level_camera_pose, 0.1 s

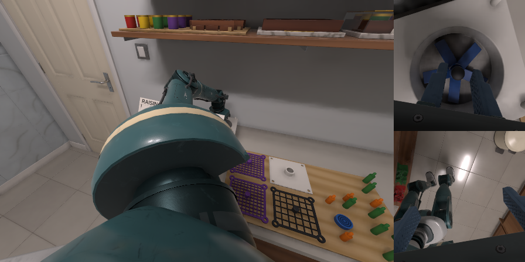R 317 106 -326, 0 100 0, 22 0 -98, 110. L 149 510 726, 27 94 22, 65 -1 -76, 31. Base. Head 77 38. Camera 584, 0 62 79, 100 0 0
R579527168500600500522500402110 L537628431527594522565499424031 B500500500 E500500

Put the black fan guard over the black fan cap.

L539620428527594521564499423031
